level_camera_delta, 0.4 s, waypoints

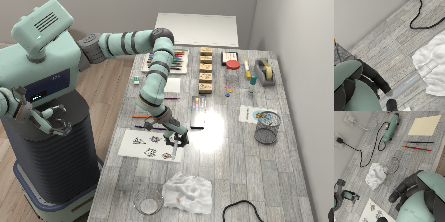R -292 747 799, 82 18 55, 35 60 -72, 16, tips 14 18 90, 14 58 91, 5 36 63. L 32 917 837, -7 99 -15, -100 -7 3, 1, tips 13 -29 89, 16 -48 91, 5 -37 53. Camera 1004, 0 67 74, 100 0 0

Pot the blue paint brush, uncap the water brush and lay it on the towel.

R520542489530510511494t500504499i500498500m500500499 L419461452491471508499t505479486i505520485m500500501
